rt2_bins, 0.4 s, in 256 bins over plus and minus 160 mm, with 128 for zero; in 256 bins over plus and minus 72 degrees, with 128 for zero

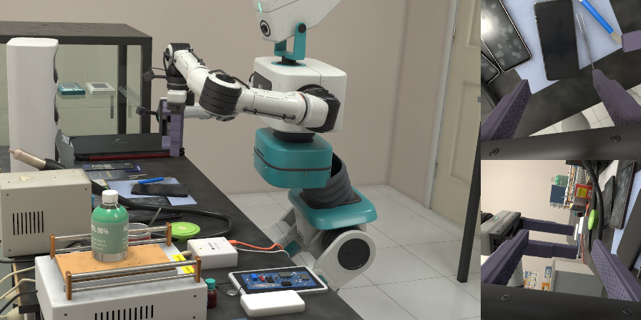R 409 -56 159, 13 99 0, 0 0 -100, 90. L 394 56 136, 0 0 -100, -23 -97 0, 90. Base. Camera 663 1941 646, -23 -94 -27, -97 22 5

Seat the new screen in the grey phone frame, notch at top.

1 128 128 128 128 128 128 76 128 128 128 128 128 128 77 128 128 128
